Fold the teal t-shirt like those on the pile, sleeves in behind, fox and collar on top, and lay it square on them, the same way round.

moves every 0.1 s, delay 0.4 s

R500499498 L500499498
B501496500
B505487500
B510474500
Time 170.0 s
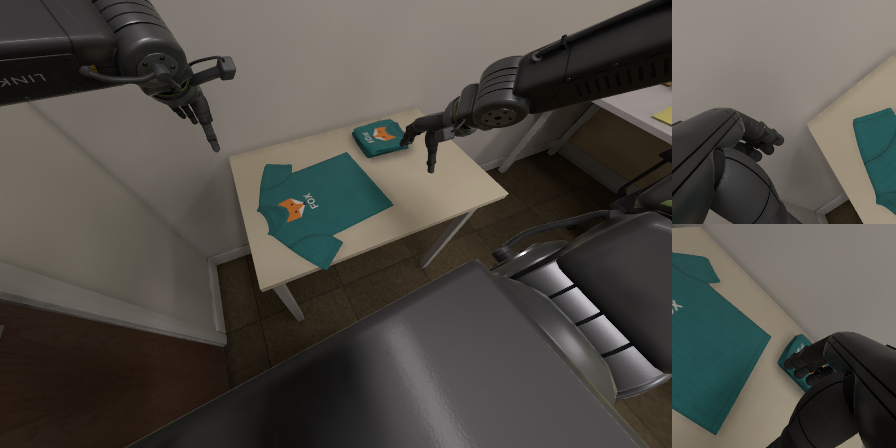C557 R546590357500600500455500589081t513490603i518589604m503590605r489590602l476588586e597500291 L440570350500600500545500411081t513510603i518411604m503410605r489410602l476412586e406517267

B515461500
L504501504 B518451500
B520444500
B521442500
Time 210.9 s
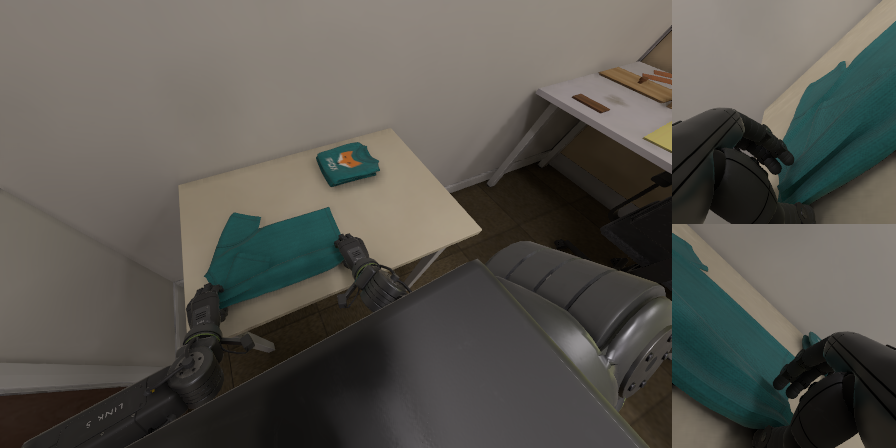C557 R505646322483591538463458583042t513513605i518567606m503568606r489568603l475569593e581616240 L431646290484591538537542417043t513488605i518433606m503431605r489431603l476430593e388594210

R501498499l500501500 L501498499
R501498499499500500500t499499500 L501497499499500499500t500499500
R501497499499500500500t500502500 L501497499
R501497498t500503500 L501497499499500500500
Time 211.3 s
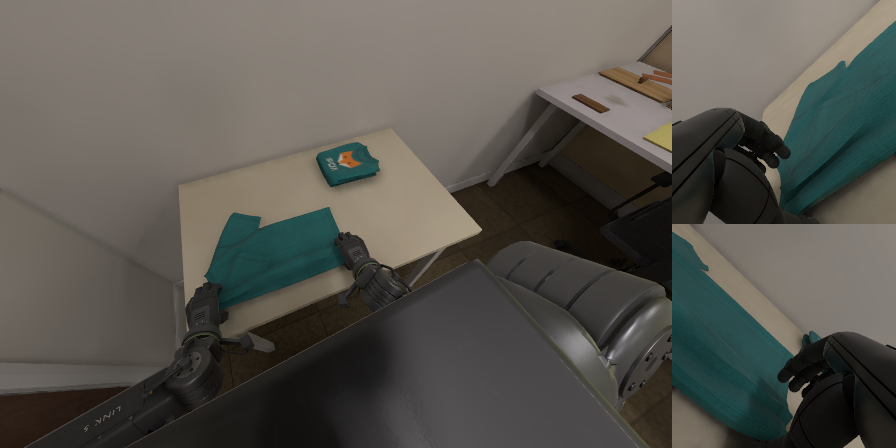C557 R506646322484591537463460584054t513506604i518572605m503572605r490573602l477573592e581616240 L431646289484591537537540416053t513494604i518428606m503428605r489427602l477426592e389594208

L501497498
R501498498499500499500 L501498498499500500500
R501498498 L501498498
L501498499499500499500
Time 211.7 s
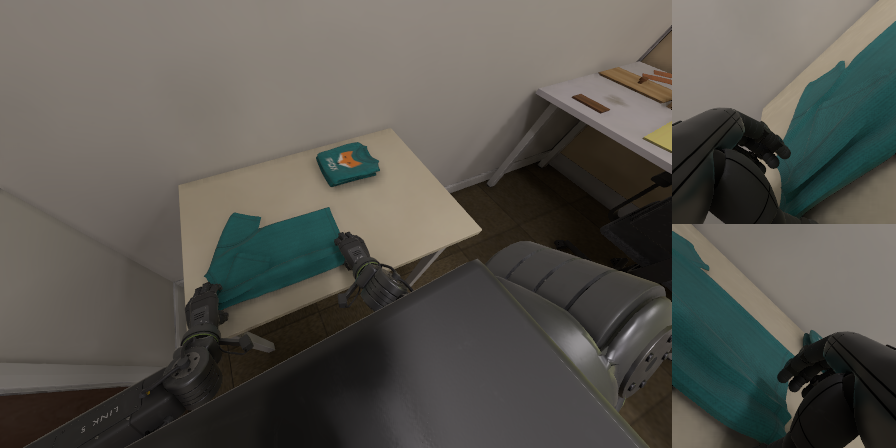C557 R506645322484592536463461584056t512504604i518572605m504572605r490573602l477575591e581616240 L431645289485592536537539416054t512494604i518428606m503428605r489427602l477426592e389594208

R501498499499500500500 L501498499
hold
hold
hold
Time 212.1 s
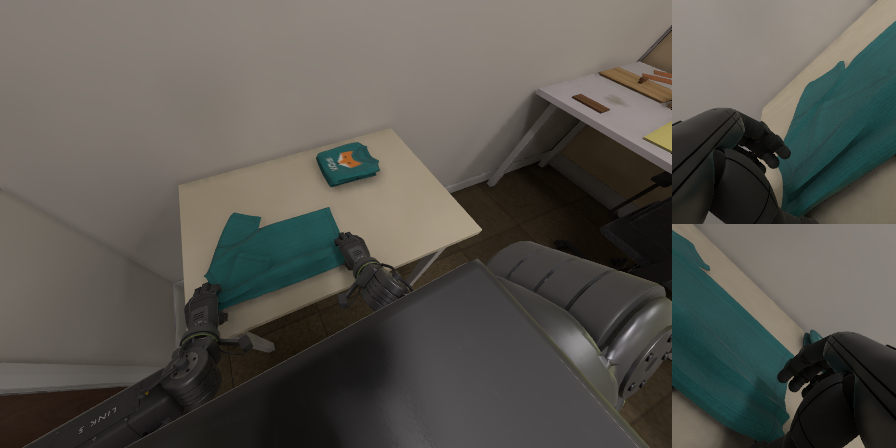C557 R506645321485592535463462584054t512506604i518572605m504572605r490573602l477574592e582616240 L431645288485592535537538415053t512494604i518428606m503428605r489427602l477426592e388594208

hold
hold
R506497498 L497495494
R512493497 L494489489
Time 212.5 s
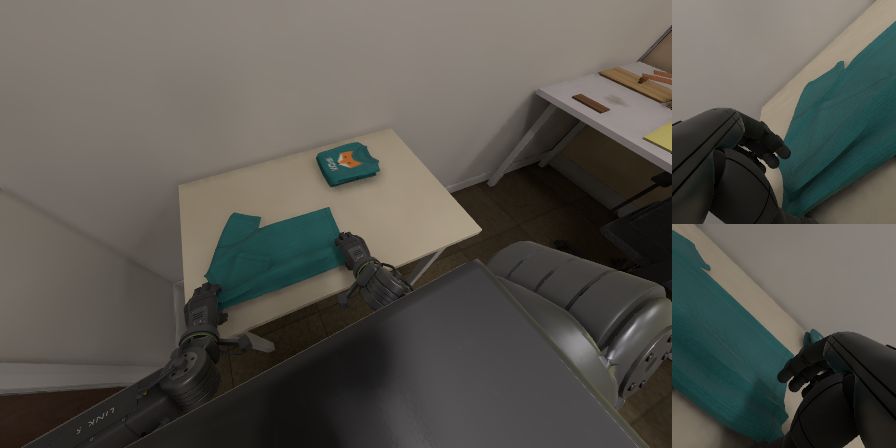C557 R506644321485593534462463585053t512506604i518572605m504572605r490573602l477574592e582616241 L431644288486593535537538415053t512494604i518428606m503428605r489427602l477426592e388593208

R515488498 L491481488499500500500
R514484500499500499500 L491474491497500499500
R510481503498500499500 L491472497
R506485503 L494479500497500499500
hold
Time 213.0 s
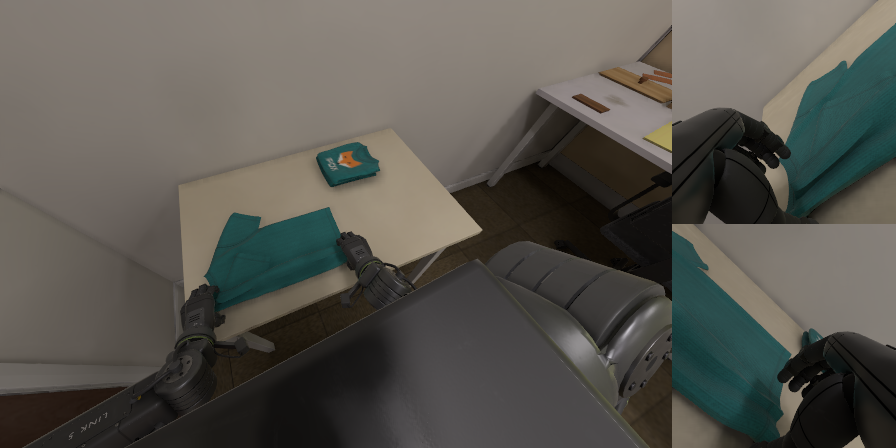C557 R508643320485593534463463585053t512506604i518572605m504572605r490573602l477574592e583615240 L430643286486593535537537415053t512494604i518428606m503428605r489427602l477426592e388592206

hold
R501498500
L500499499
hold
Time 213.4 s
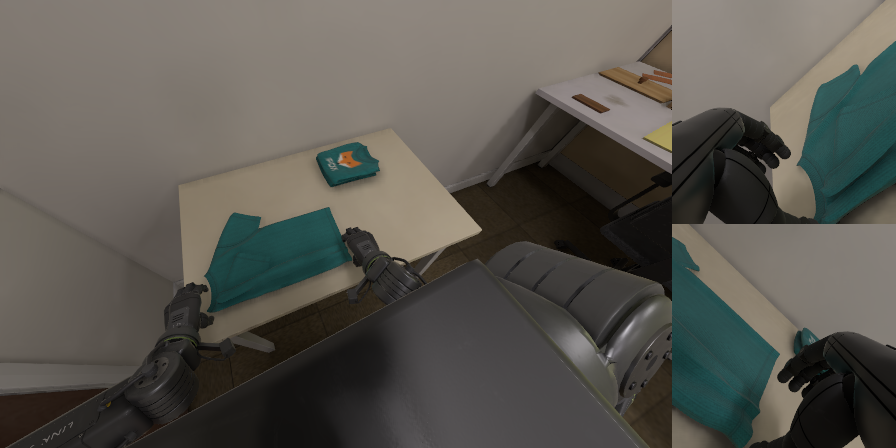C557 R511639321486593533462464585053t512506604i518572605m504572605r490573602l477574592e587614243 L428636285486594532538535414053t512494604i518428606m503428605r489427602l477426592e385586204

hold
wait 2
R499500501499500499500t500506500i500495500m500494500r500494500l500494500 L500500503499500500500t500494500i500504500m500506500r500506500l500506500
R497500502497501499500t500512500i500489500m500489500r500489500l500488500 L499499506497500499500t500488500i500509500m500511500r500512500l500511500
R495500503495501498500t500512500i500488500m500488500r500488500l500488500 L499500510495501498500i500511500m500507500l500505500
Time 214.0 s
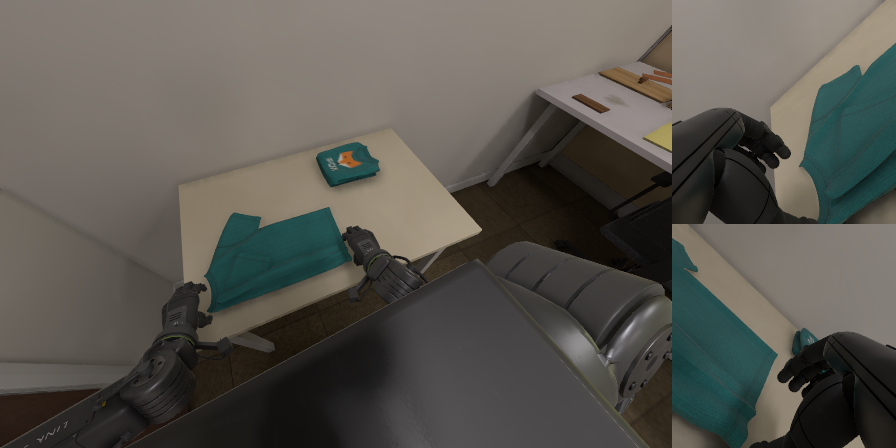C557 R511638321486594533462465586053t512506604i518572605m504572605r490573602l477574592e587614243 L427635285487594531538534414053t512494604i518428606m503428605r489427602l477426592e384585204

R494500504494501498500t500503500i500499500m500499500r500494500l500495500 L498500513494501498500t500496500i500505500m500505500r500505500l500504500
R493500505493501497500t501513498i500493499m500497499r500495500l500496500 L499500514493501497500m500501500r500502500l500502500
R492500505492501497500t500502500i500496500m500496500 L500500515493501497500t501494499i500505499m500503499
R491500505492502497500t500503500 L501501514492501497500t500499500i500502500m500502500
R491500505491502497500t500504500i500497500m500499500 L503502513492502497500t500495499i500504499
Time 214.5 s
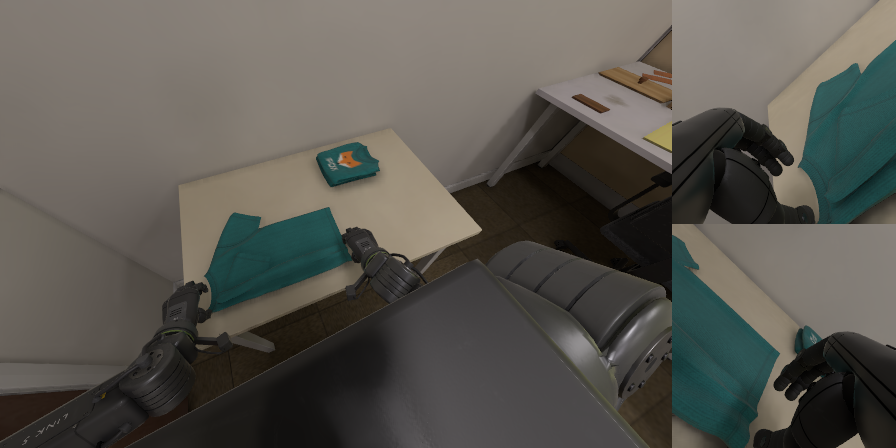C557 R510638322488595530462468587032t512517604i518561606m504561605r490562602l477562592e586615245 L427635287488595528538531413034t513484604i518437606m503437605r489438602l477434592e384585205

R491501505491502497500t502518495i500490497m500496498 L505503511492502497500t500501500i500499500
R491501505491501496500t500499500i500501500m500499500 L506503510492502497500
R491503504491501496500 L508505508492501497500
R491504504491501497500 L509507507492501497500
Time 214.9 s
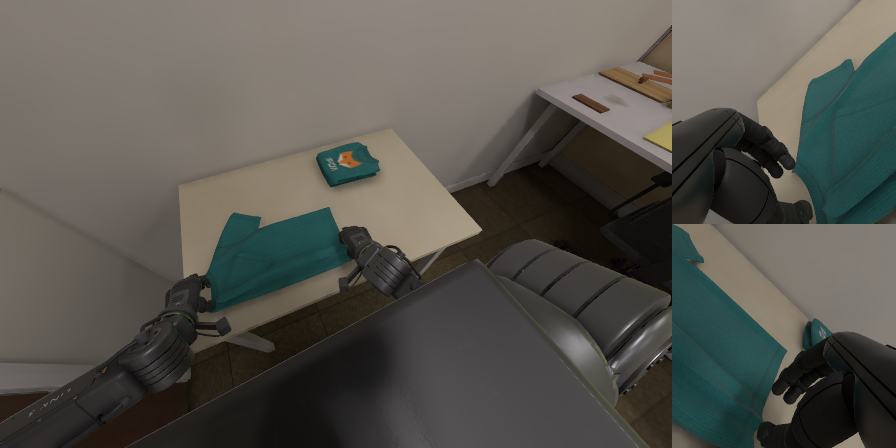C557 R508638323491597522463476590024t513521604i518558605m504558605r490558602l476560592e581619250 L427635291491597521538523410029t513481604i518440605m503439605r489439602l477437592e384586209

R492506503492501497500i500502500e471510503 L510511505492501497500
R493508503492501497500e461510489 L510513505492501497500
R494509502493501497500e453509477 L509514504493501497500
R494509501494501498500e453507475 L508513503495501498500
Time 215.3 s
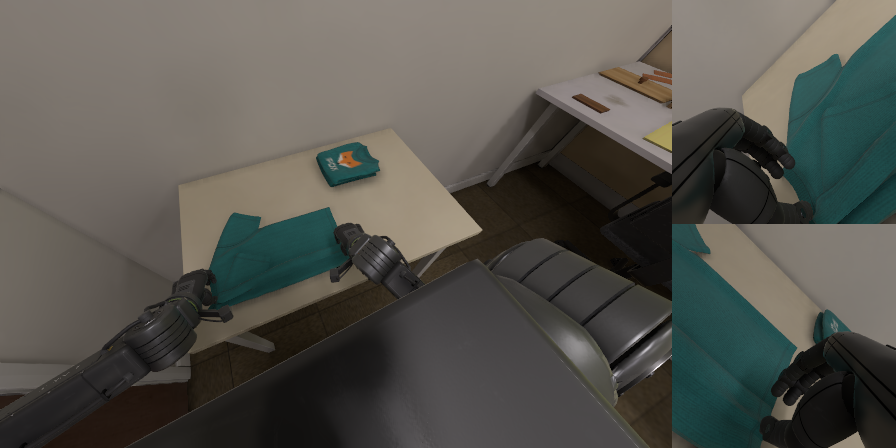C557 R505639324495599513463486592021t513524604i518557605m504557605r490558602l476560592e575623255 L429637294495599513537514408029t513482604i518440605m503440605r489439602l477437592e384587214

Re465504480 L506509502
hold
R500501499
hold
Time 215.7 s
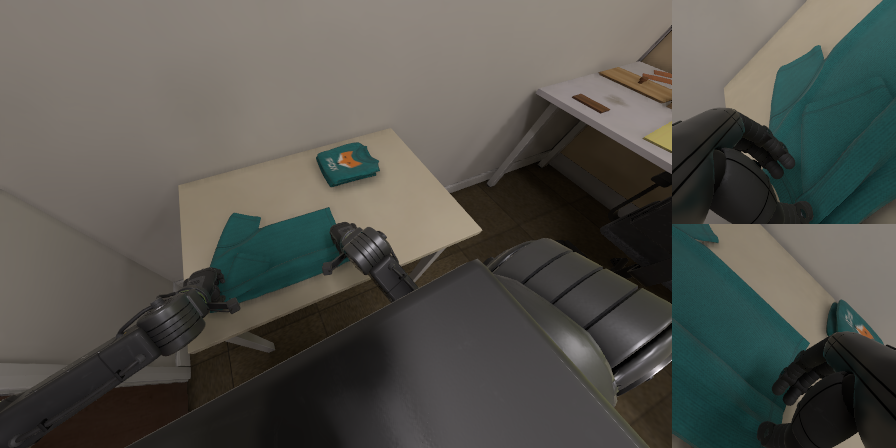C557 R503641325498600505464495593024t513521604i518558605m504557605r490558602l476560592e565626254 L431641295498600505536505407029t513482604i518440605m503440605r489439602l477437592e386590219

hold
hold
R501502500 L501502499t500502501i500498500m500498500r500498500l500499500
R501505499 L501505499
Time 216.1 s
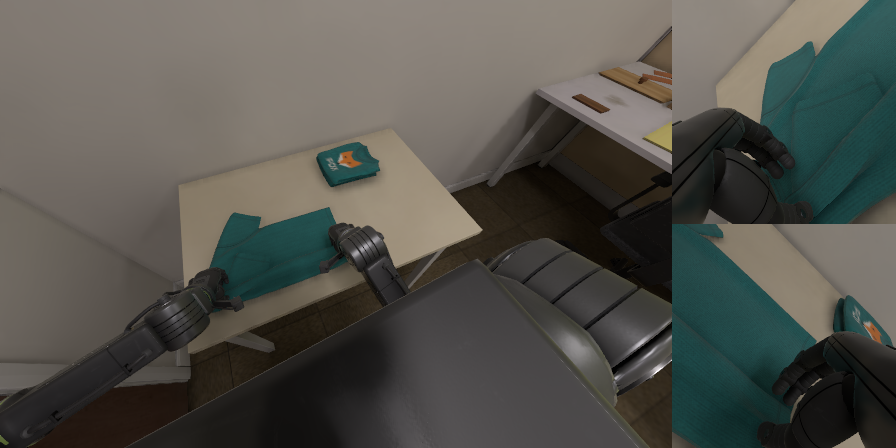C557 R502643325499600502465497593024t513521604i518558605m504557605r490558602l476560592e556627249 L433643296499600503536503407029t513482604i518440605m503440605r489439602l477437592e386591220

R501508499 L502508499499500500500
R501510499 L502509499
R501510499e506499499 L502510499
R501511499e510499502 L502510499
R501510499e512499505 L502510499
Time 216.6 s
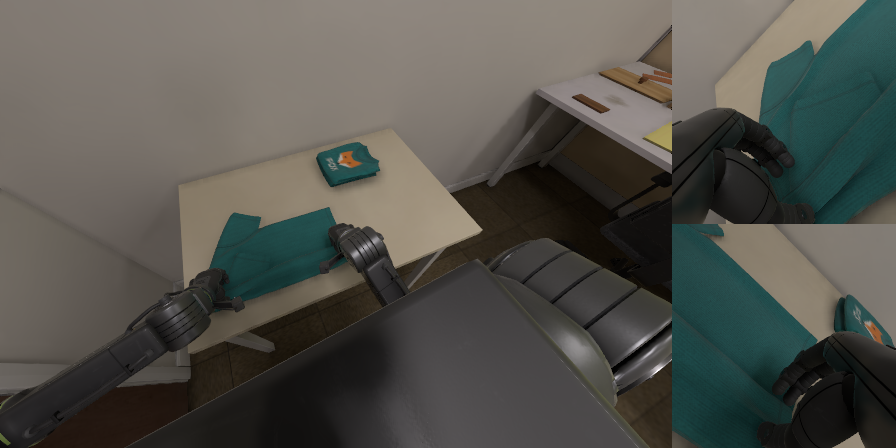C557 R502643325499600502465497593024t513521604i518558605m504557605r490558602l476560592e556627249 L433643296499600503536503407032t513483605i518438605m503438605r489438602l477436592e387591220

R501509499e513499506 L502509499
Re510499505 L501506499
hold
hold
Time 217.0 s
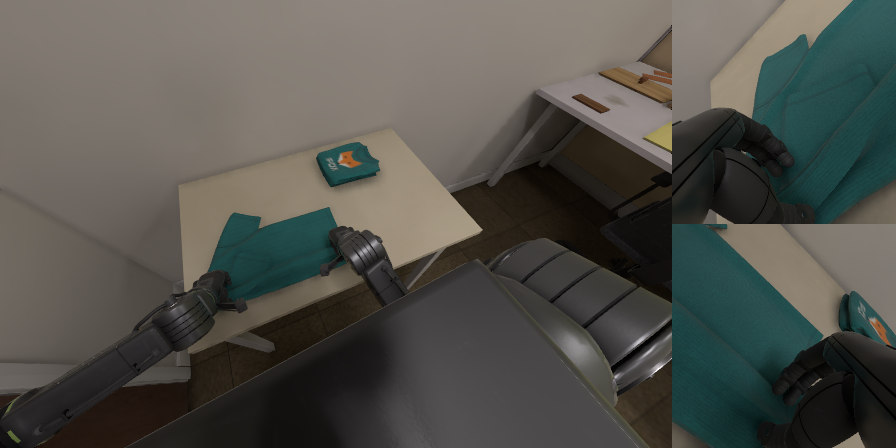C557 R502647325499600502465497594024t513521604i518558605m504557605r490558602l476560592e558626248 L433647295499600502536502407033t513484605i518438605m503438605r489437602l477436592e387593220

Rt500499501 Lt500501500
Lt500501499
hold
hold
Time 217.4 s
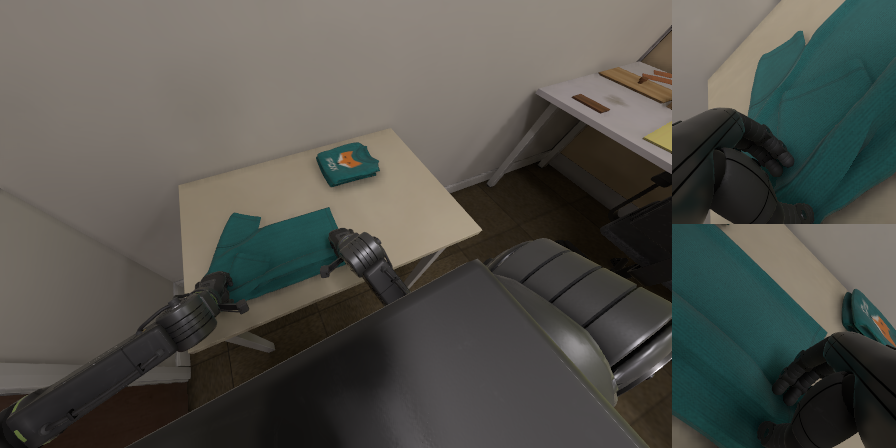C557 R502648325499600503465497594023t513522604i518558605m504557605r490558602l476560592e561626250 L433648295499600502536502407033t512483605i518438605m503438605r489437602l477436592e388594220

hold
Rt500498500m499501500
Lt500501501
hold
Rt500494500i500503500m500504500r500504500l500504500 L501501499t500505501i500496500m500496500r500496500l500496500
R501501498t501487500i500509500m500511500r500509500l500509500e504500502 L501501498t500512500i500488500m500489499r500490500l500490500
R502501497t501480499i500514500m500519500r500511500l500514500e508499504 L502501497t501520500i500481500m500482499r500486500l501489499
R502501496t501474498i500516500m501524499r500514500l501513499e512499505 L502501496t501525498i500477498m500478498r500486500l501489498
R503501495t501472497i500515500m501516500r500515500l501511497e513498505 L502500495t500513499i501482497m500481498r500490500
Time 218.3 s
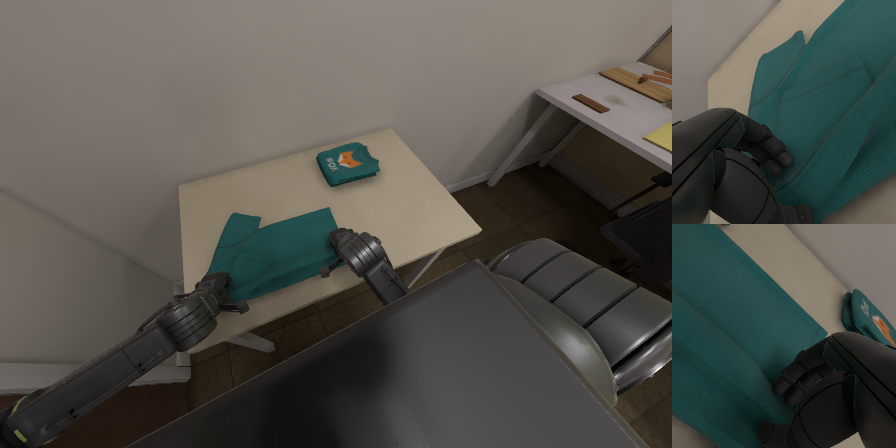C557 R502648325499600502465497593024t512522604i518558605m503558605r490558602l476560592e561626250 L433648295499600502536502407034t512484604i518438605m503437605r489437602l477436592e388594220

R503501495t500478496m500506500r500512500e510498503 L502500495t500502500i501489497l500495498
R503500495l500504499e507498500 L502499495t500496501i500498499m500502501l499497499
R502500495t499496499m500498500e504498498 L502499495i499506502m500508502
R502500495t499503501 L502499495i499508502
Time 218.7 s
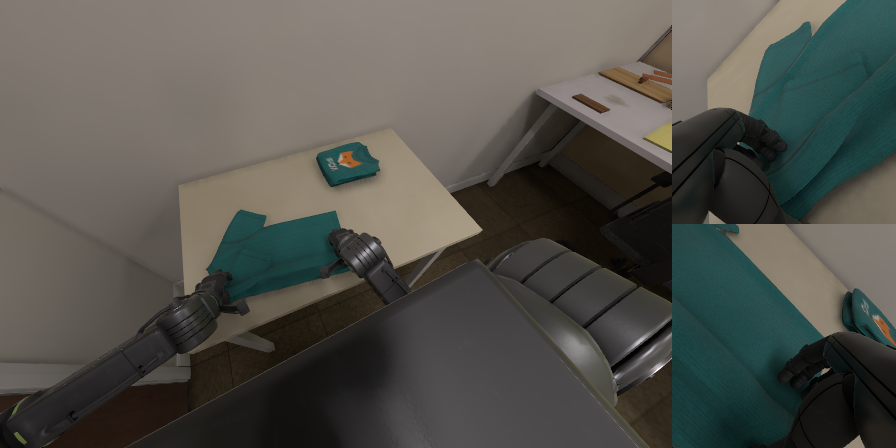C557 R502648324499600502465497594057t513504604i518572605m503576605r490570602l476574592e563626251 L433649295499600502536502407070t513502604i518419605m503420604r489423602l477424591e388594220

R502500495t499511503l500501499 L502500495i500507502m500504501
R502500495t500511503i500498500m500499500r500498500l499500500 L503500495
R502500495t500514504i500495501m500497501r500493500l500496502 L503500495
R502500495t500514503i500494501m500496501r500493500l500495502 L503500495i500502500
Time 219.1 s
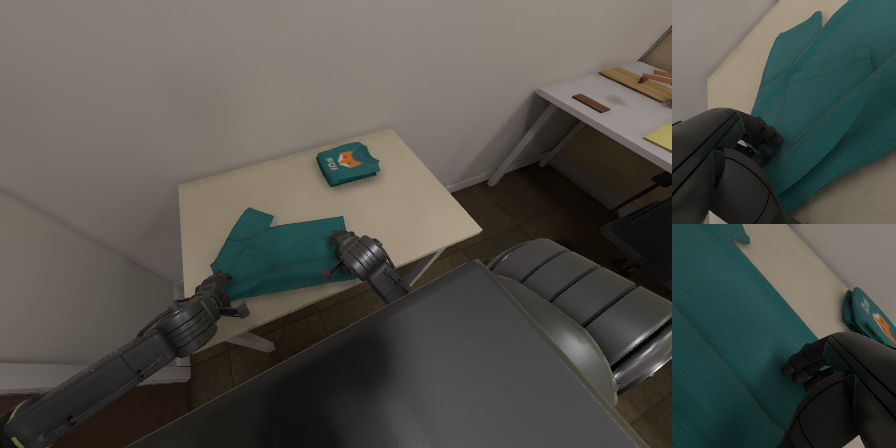C557 R503649323499600502465497594081t513483601i518581605m503582605r489582602l477581589e566625251 L434649293499600502536502407077t513504604i518413604m503415605r489418602l476418589e388594219

R502500496t500510502i500496500m500497500r500495500 L502500496
R502501496t500505501i500499500l500498501 L502500496
R502501496t501502500i500501500
R503501496r500499500l500499500 L501499497
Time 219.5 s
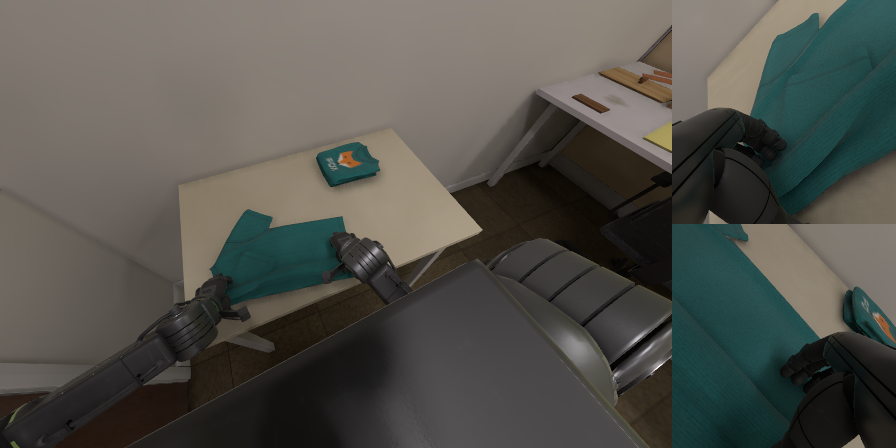C557 R503649322499600502465497594074t512493604i518579605m503581605r490579602l476580590e566625250 L434649292499600502536502407073t513504605i518417605m503418605r489418602l476418589e388594218

R503501496t500499500 L501499498i500501501
R502501496i500501499r500499500l500499500
Rm500501500
hold
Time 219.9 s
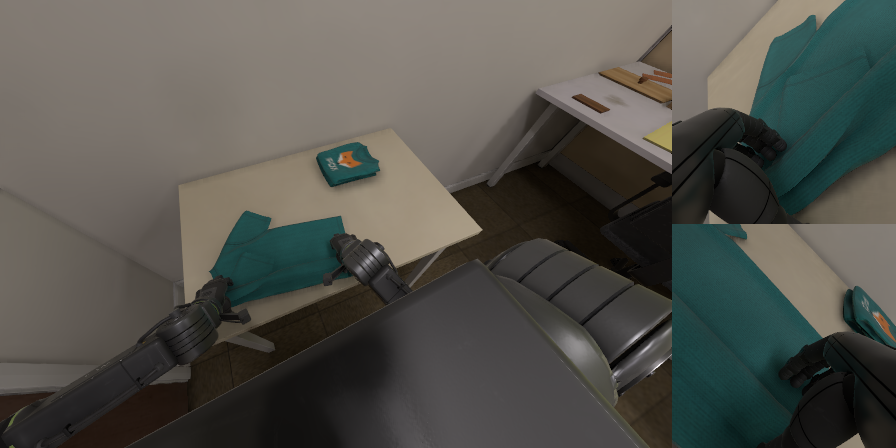C557 R504648320499600502465498594064t512500605i518576606m503578605r490574602l477576591e567625250 L435649291499600502536502407073t513504605i518418605m503418605r489418602l476418589e388594218

Rt501497499i500505500m500504500r500509500l500508497
Rt501496498 Li500501500
hold
R501501499t501497499l500501500
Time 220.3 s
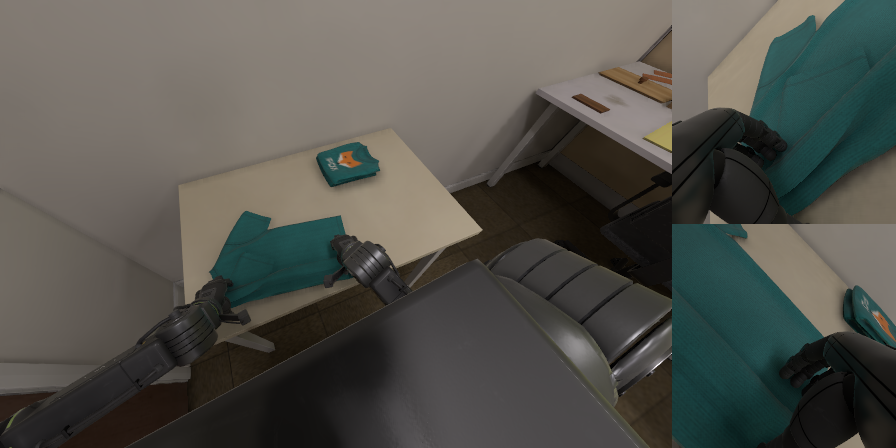C557 R504648319499600502465498594065t512500605i518577605m503578605r490573602l477575591e567624249 L435649291499600502536502407073t513504605i518418606m503418605r489418602l476418589e388594217

hold
Rt500505500i500496500m500496500r500497500l500501500 L501499499t500497500i500503500m500503500r500503500l501503501
R502500498t500508501i500491500m500491500r500492500l500497502 L501494499t500491500i500508500m500509500r500509500l501508503
R502500497t500508501i500495500m500495500r500490500l500491503 L501489498t500488500i500511500m500512500r500512500l500510502
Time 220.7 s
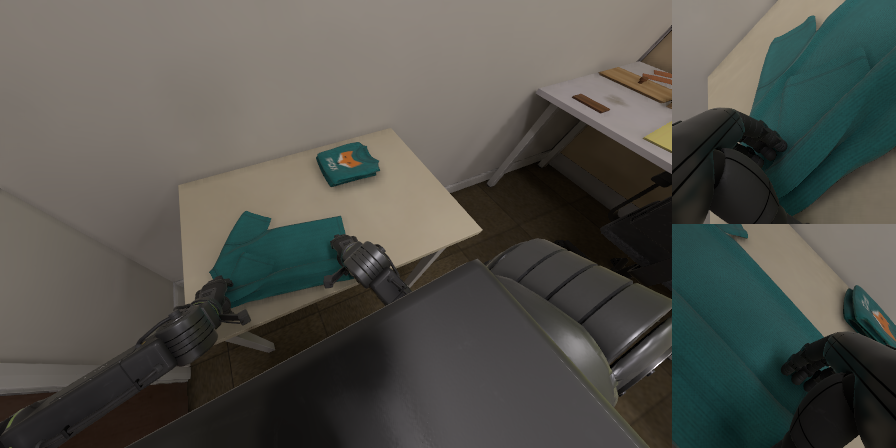C557 R504648319499600502465498594072t512497604i518582605m503582605r490582602l477582589e568624248 L435649291499600502536502407073t513504605i518419606m503418605r489418602l476418589e388594217

R502500496t500507501i500495500m500495500r500496500l500496502 L501485498t500489500i500511500m500512500r500511500l500509501
R502501496t500506500i500496500m500496500r500497500l500497501 L502483499t500496500i500501500m500501500r500504500l500503500
R502501496l500497500 L505483502500501500500t500484498i500507499m500504499r500504500l500503500
R502501496t500502500i500499500m500499500r500496500l500495501 L509484506500502500500t499497500i500503500m500503500r500502500l500502500e498495514
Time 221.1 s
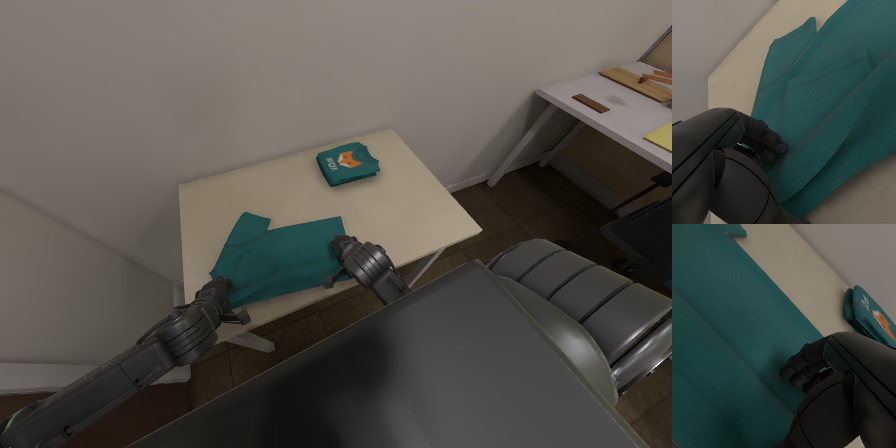C557 R504648319499600502465498594063t513500604i518576605m503576605r490577602l477580590e568624248 L435648291499600502536502407061t513498605i518424606m503424605r489424602l477423591e388594217

R502501496t501516500i500492500m500496500r500493500l500493500 L517486511500503499500t500492499i500506499m500505499r500505500l500505500e495486534
Rt502527497i500486499m500492499 L521489515500503499500t500505500i500499500m500501500r501500500l500501500e491469556
R502501498i500487499m500492499r500495500l500495500 L523493516499503500500t500504500i500499500r500499500l500499500e492462566
Rt501514497i500491499m500492499r500492500l500493500 L521496516499503501500e497463564
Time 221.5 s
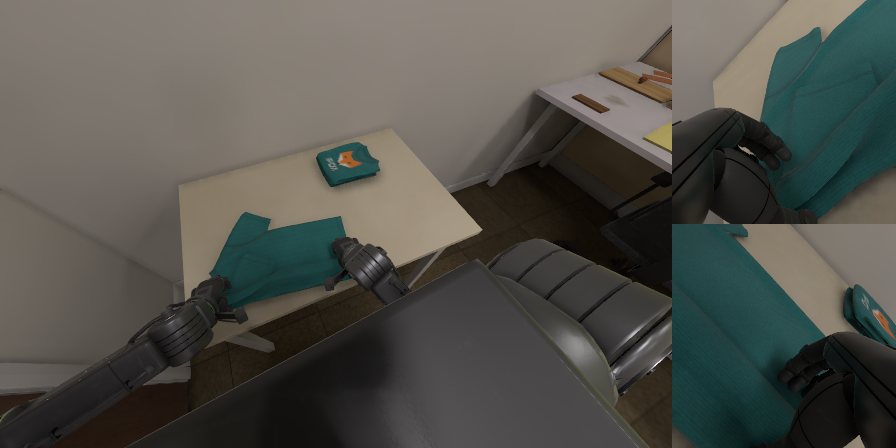C557 R505648318499600502465498594055t513504604i518571605m504572605r490572602l477573592e568624247 L436643291499600502535502407040t513484604i518433605m503431605r489432602l477431592e387592218

Rt500502500i500495500m500493500r500490500l500490500 L520498515499503501500e503470555
Rt499497501m500494500r500490500l500491500 L521499514499503500500e508477548
Rt499495501l500494500 L521500513499504500500e511483541
Rt499495501m500498500r500495500l500495500 L521501513e512489535
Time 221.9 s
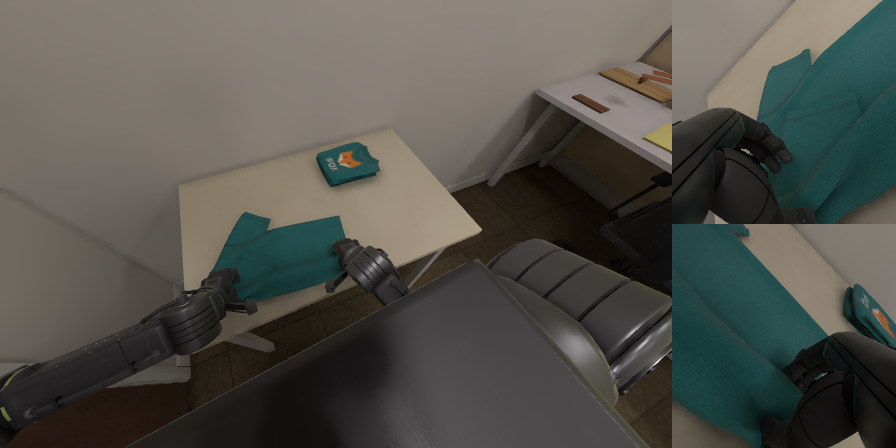C557 R505649317499600502465498594021t514528602i518558604m504564604r490565602l477567592e569623246 L442640295500600502532502405040t513487604i518434605m503434605r489433602l477432592e385586230

Rt499496501 L521502512499503500500e513494530
Rt499496502m500499501 L520503511500503500500e513498525
Ri500501501 L518504509e512501520
Rr500499500l501499500 L515503508500502500500
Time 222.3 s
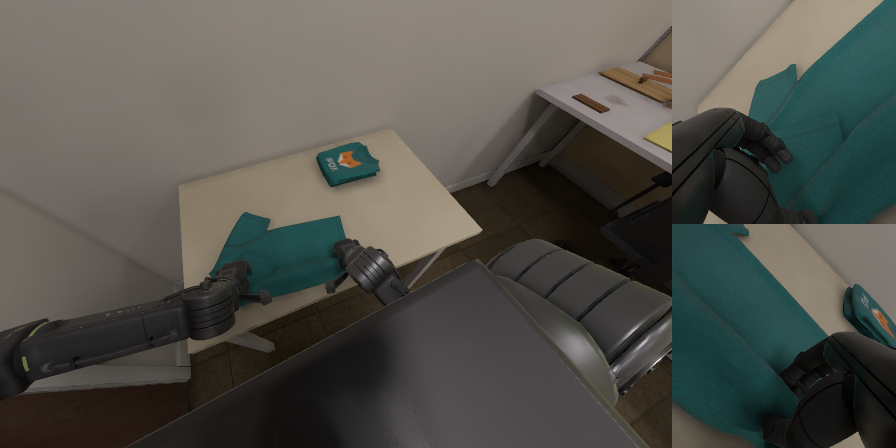C557 R505649317499600502465497594017t513526602i518555605m504557604r490554603l476556592e569623246 L448640299500600501529502404041t513488604i518434605m503434605r489433602l477432592e386578246

Ri500499500m500499500r500498500l501498500 L510502505
Rt500498501m500498500r500497500l500497500 L506501503
hold
Rt500498500i500499500
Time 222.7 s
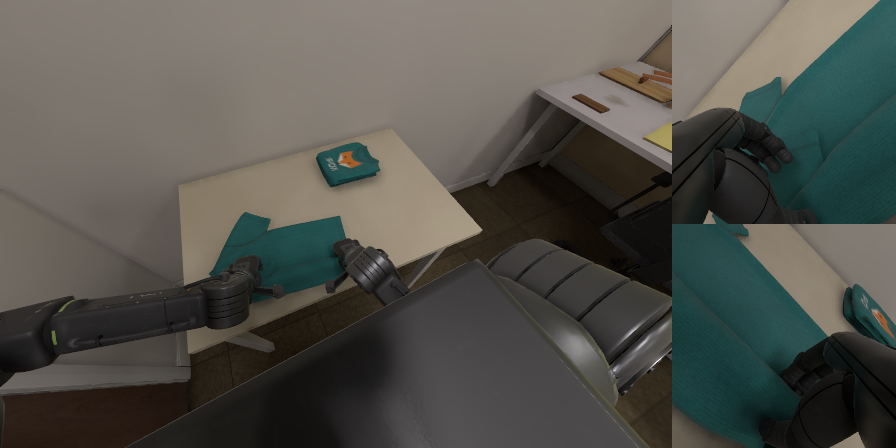C557 R505649317499600502465497594019t513525604i518555605m504556605r490552603l476553592e569623246 L453641302500600501527501404041t513488604i518434605m503434605r489433602l477432592e390577255

Ri500499500m500499500
Rt500498500
hold
R500501499499500500500 L500502499
R500501499499500499500 L500506499
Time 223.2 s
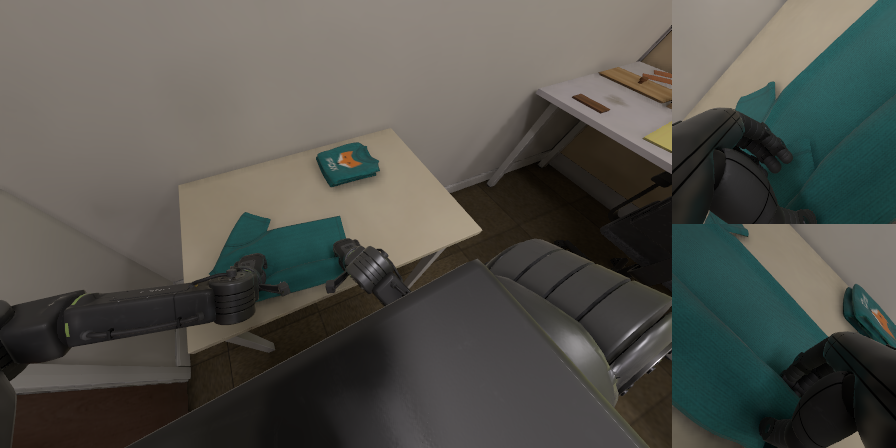C557 R505648317499600502465497594017t513525604i518554605m504555605r490549603l477550592e569623246 L455642304500600501526501403041t513488604i518434605m503434605r489433602l477432592e392578257

R500501499498500499500 L500510499
R500501500497500499500 L500512499
R500501500496500499500 L500513499501500500500
R500501500496500499500 L500513499
R500501500497500499500 L500512499
R500501500497500499500 L500510499
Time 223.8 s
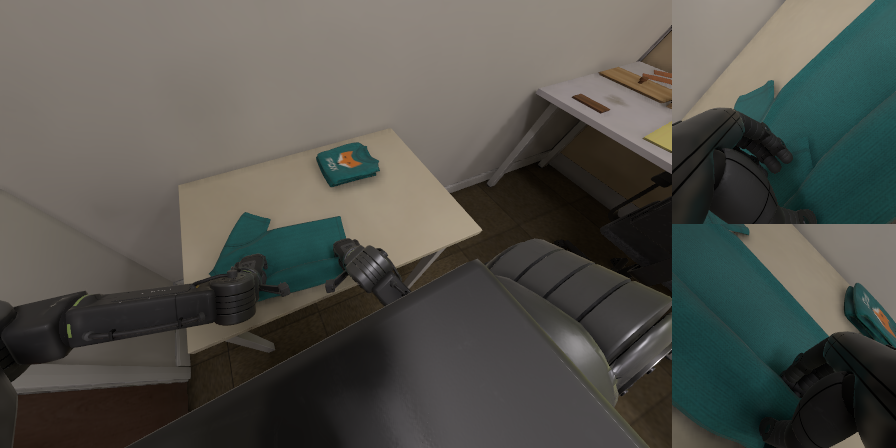C557 R505649317500600501465499594017t513525604i518554605m504554605r490549603l477550592e569623246 L455643304500600501526501403041t513488604i518434605m503434605r489433602l477432592e392579257

R498501503 L499507501
R496501506499499499500e490504504 L497503504500499500500
R494501510500498500500e484505504 L496502507500498500500
R493501513500498500500e480506503 L494501509500497500500
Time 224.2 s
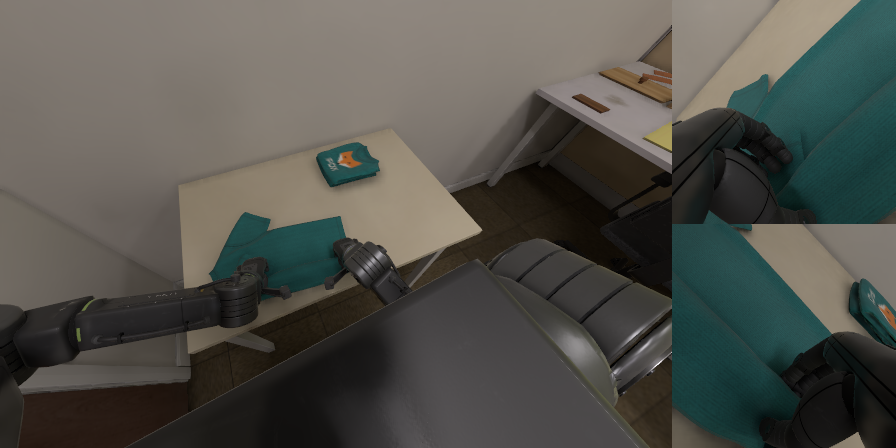C557 R505649317501600497465503594017t513524604i518553605m504554605r490549603l477550592e567624248 L455647304500600502526502403041t513488604i518434605m503434605r489433602l477432592e393581256

R491501516500498500500e476506503 L493501511501497501500t500499500
R491501517500497500500e473506504 L492501512501496501500t500498501m500500501
R489501519500497500500e471505505 L492501512501496501500e501496504
R489501520500497500500e470505506 L491501513500496500500t500497500
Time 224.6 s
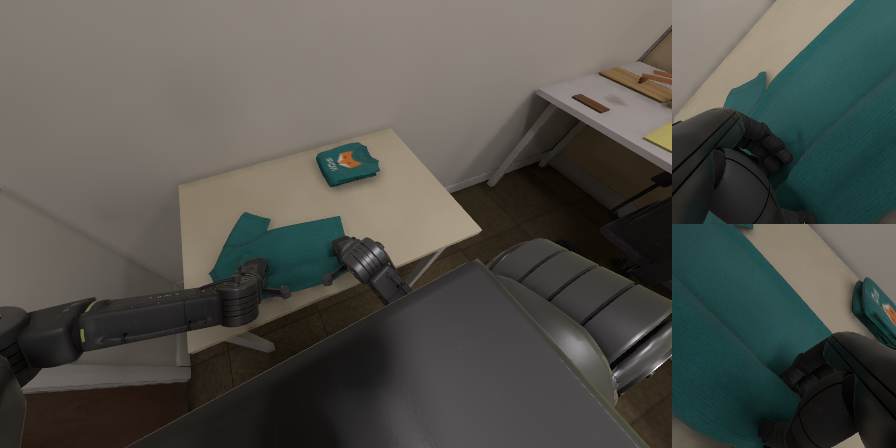C557 R504649319502600496464504593018t513522604i518553605m504553605r490549603l477550592e564625250 L454649305500600501526501404043t513489604i518434605m503434605r489433602l477432592e393582256

R488501521501497500500e470504508 L491502513500496500500
R488501522501497500500e471503509 L490502514500496500500t500496500m500499500
R488501522501497500500e472503511 L490502514500495500500
R488501522500497500500e474502513 L490501515501495500500
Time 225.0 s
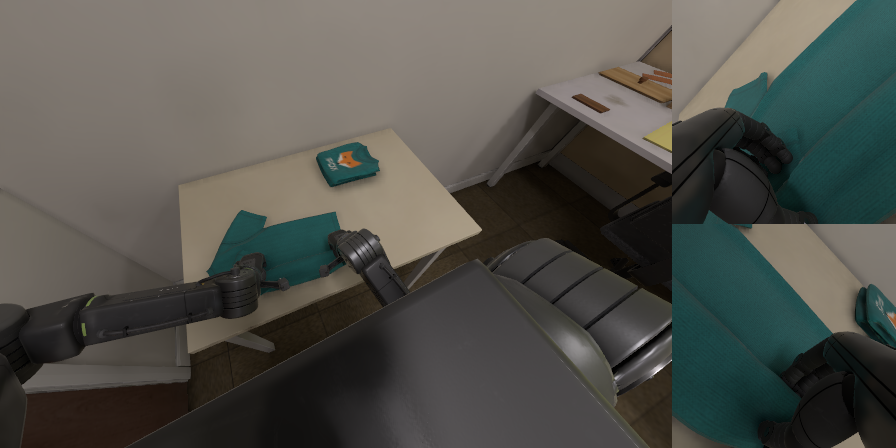C557 R501649323502600496461505592018t513522604i518552605m504553605r490549603l477550592e557627251 L452648308499600502530502405043t512490605i518434605m503434605r489433602l477432592e393581257

R488501521500497500500e476502515 L490502515501495500500
R488501521500497500500e480501516 L490502514501496500500m500498500
R488501520500497500500e483500516 L491502513500496501500
R489501520501497500500e487500517 L491502513500496501500
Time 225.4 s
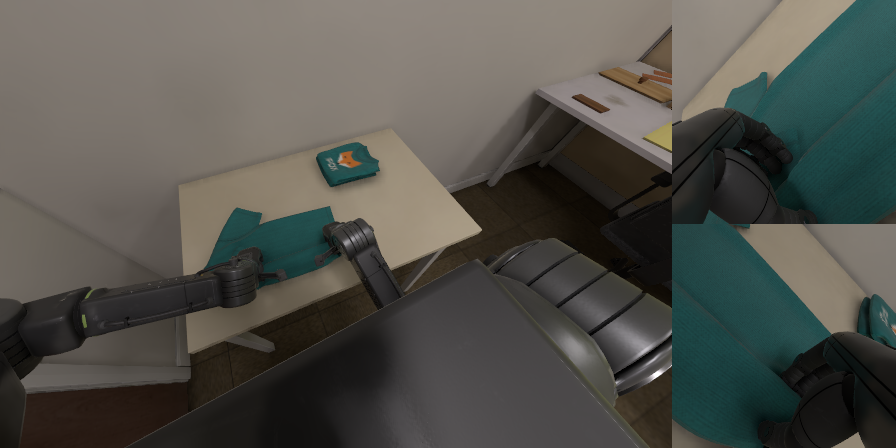C557 R498649330502600496459505591018t513522604i518552605m504553605r490549603l477550592e548628254 L450649312499600501534501406042t513488605i518434605m503434605r489433602l477432592e393580258

R490501518501497501500 L492502512t500497499
R491501517501497501500 L493502511501497500500
R492501515 L494501510501497500500
R493501513500498500500 L495501508
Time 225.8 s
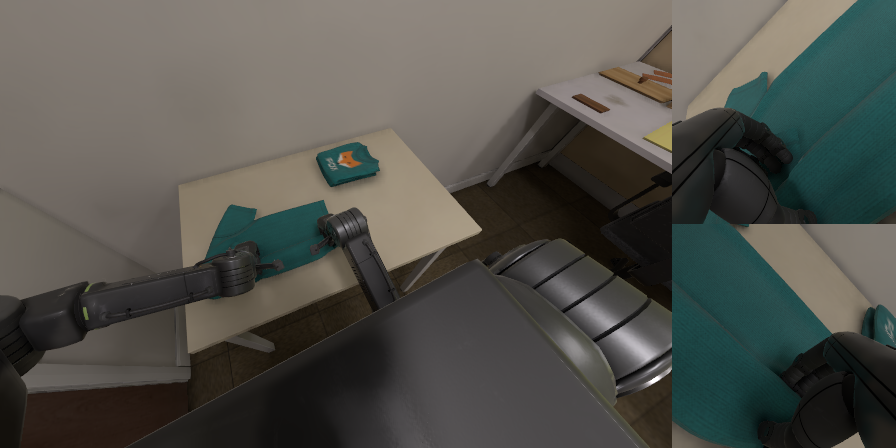C557 R494649335502600496456505590018t513522604i518552605m504553605r490549603l477550592e541628258 L447648316500600502538502407042t512488605i518434605m503434605r489433602l477432592e394579259

Re500500512
L498501503
Lm500500501
Lt501499500
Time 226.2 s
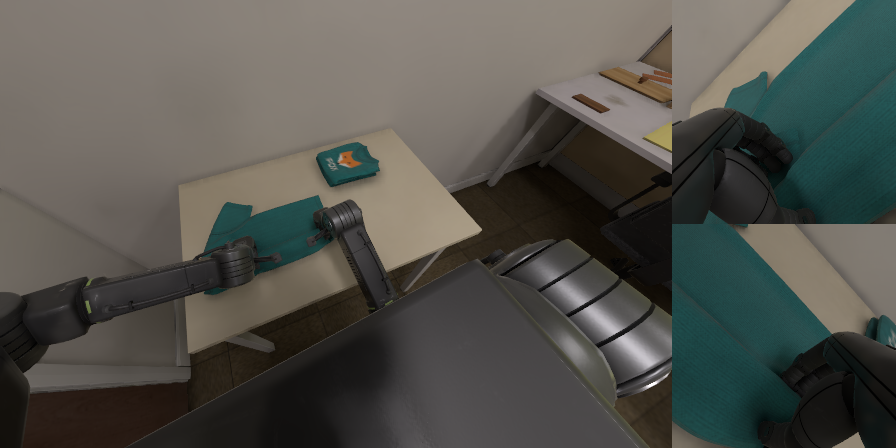C557 R491649341502600496453504588018t513522604i518552605m504553605r490549603l477550592e539628263 L444649320499600501541502409041t512487604i518434605m503433605r489433602l477432592e394579260

Lt501500500
Lt500500501
L500502499t500503501i500497500m500496500r500497500l500497500
R501501499t500494502i500509502m500509502r499509501l499509502e505500501 L501502498t500510501i500492500m500489500r500492500l500492500
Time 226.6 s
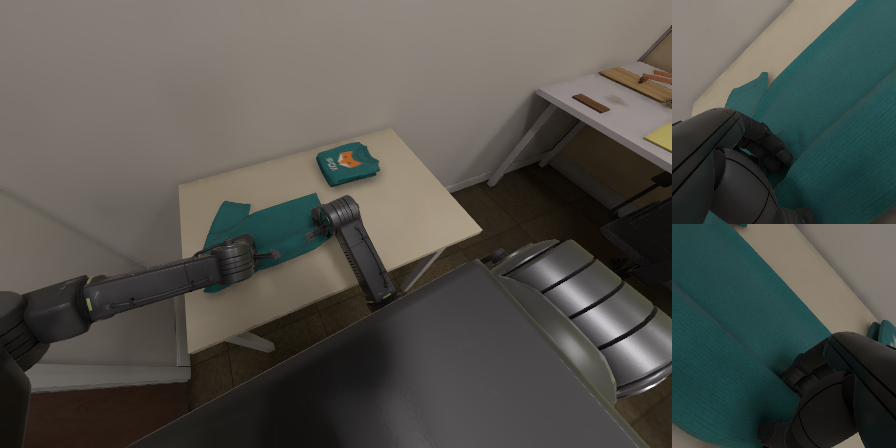C557 R490649343502600496452505588018t513522604i518552605m504553605r490549603l477550592e539628266 L444648321499600502542502409040t512486604i518434605m503433605r489433602l477432592e394579260

R502501497t500482502i500521502m500519502r499523501l498521501e510501502 L502502496t500518500i500487500m500482499r500487500l500488498
R502501496t500476500i500527500m500524501r500527500l500523499e513501503 L502502495t501525497i500484500m500476498r501487500l500488496
R503503495t500478498i500525498m500520499r501524498l501518497e515501503 L503502495t501525494i500489500m500478497r500487500l500492496
R503503496500500500500t500486498i500520497m500520498r501513499l502511496e515501503 L503502495t501519494m500485497l500494497
R503503496t500495499i500513497m500516498r500506499l501508497e515500503 L503501495i500497499
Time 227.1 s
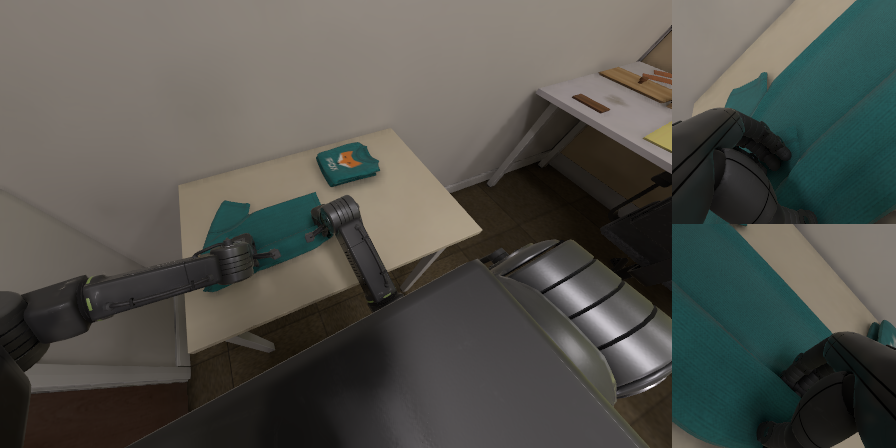C557 R490649343502600496452505588021t513521605i518554605m504555605r489551603l476552593e539628266 L443648322499600502542502409045t513488605i518430605m503430606r489430602l477427592e394579260

R503502496500500500500t500501500m499512498e515500504 L503500495t500499501i500497499m500503501
R503502496t500502500i500499500e515500504 L502500495t499492504m500509503
R502501495i500494502m499503500e515500505 L502500495t499491504m500509503
R502501495500500501500i500493502m500500501e514500505 L502500495m500507501
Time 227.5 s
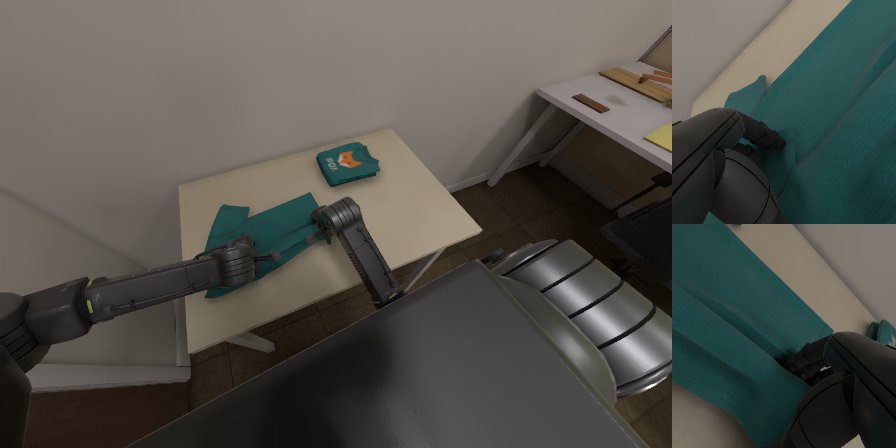C557 R491649342502600497452504588076t513495604i518585605m504581605r490581603l477578591e543629267 L444649320499600502542502409081t514517600i518414605m503403603r489413603l477416588e394579259

R503500495i500494502m500498502e514499505 L503500495i500501500
R503501495i500494501m500496501e514499505 L503500495t500496501i500505501m500503500r500505500l500503502
R503501495500500500500m500495501e514499506 L503500496t500491502i500508502m500503501r500507500l500505502
R503501495i501496501m500494501e514499506 L502500496t500490502i500509501m500505501r500508500l500506503
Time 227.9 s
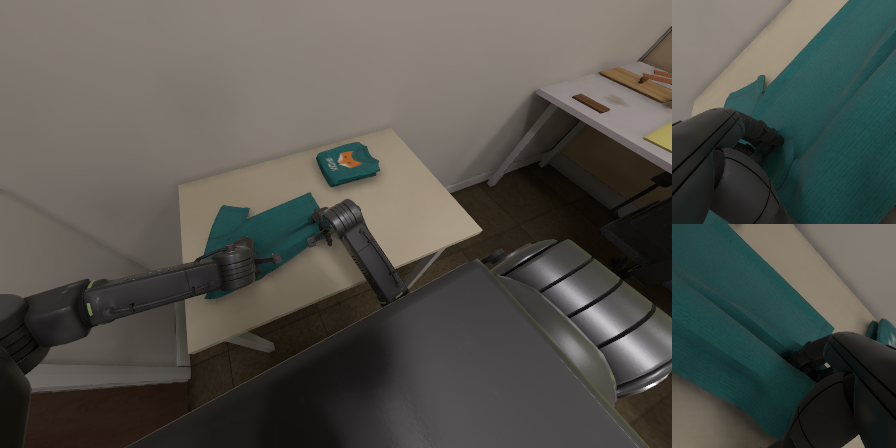C557 R491649341502600497452503588079t513497604i517587604m503590603r489582602l477582589e547629268 L445649319499600502542502409081t513512603i518412604m503408605r489412603l477414587e394579259

R503501495m500495501e514498506 L502500496t500494502i500506501
R503501495m500495501e514498506 L502501496t500499500i500503500m500503500
R503502495m500496501e514498506 Lr500502500l500502501
R502502495i500499500m500496501e513498506 Lt500502500
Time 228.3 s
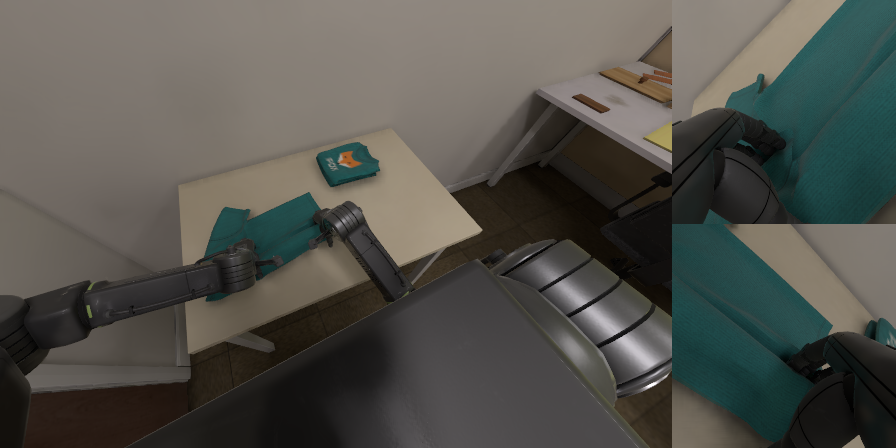C557 R492649340501600498452502588075t513497604i517582605m503587604r489582602l476582589e552629269 L445649318499600502542502409080t513506604i518416605m503412605r489417603l477417588e394580259

R502502495500500500500e513498506 Lr500502500
R502502495e512498506 Lt500502500l500501500
R502502496i500501500e509498505
L500501499
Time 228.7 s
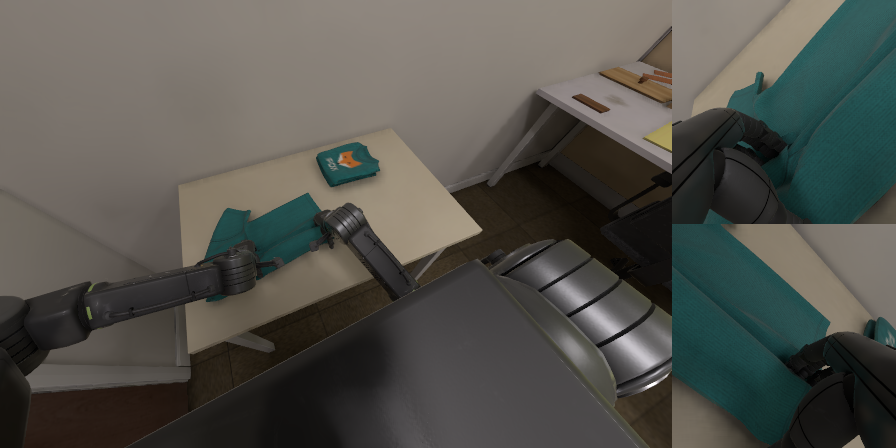C557 R492649339501600498452502588073t513496604i518581606m503583605r489582602l476582589e556628271 L446649317499600502542502409071t513502605i518421606m503415605r489422602l477421590e394580258

hold
Li500500499
Lt500501500
Ri499500499
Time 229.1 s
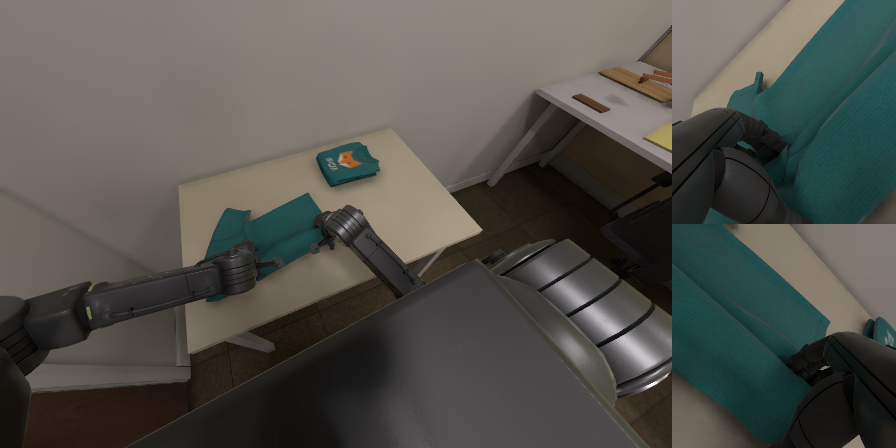C557 R493649338501600499452501588073t513496604i518581606m503582605r489582602l476582589e559627273 L446649317499600502542502409073t512503605i518421606m503415605r489423602l477422590e394580259

R501500499t500504500i500498499m500495500r500497500l500497501 L500499499t500497501i500502501m500502501
R499493499500500501500t500510500i500493500m500491500r500491500l500492503e508497512 L500492499t500485502i500508502m500505501
R499486499502500501500t500513500i500488500m500488500r500488500l500491503e537481548 L500484499t501471500i500515501m500509500e498486506
R499480499503500502500t500512500i500487500m500488500r500488500l500491502e554465574 L500478500t502464497i499518500m500511500e497476510
R502479500503500502500t500505500i500497500m500499500r500495500l500495500e556453584 L500474501500499500500t502473495i499514499m500508500r500501500l500501501e497469513
R503480502502500502500t501517498i500492499m500496499r500495500l500494500e542451575 L497473506501499501500t503474487i500523494m500521497r500506500l500506501e498465514
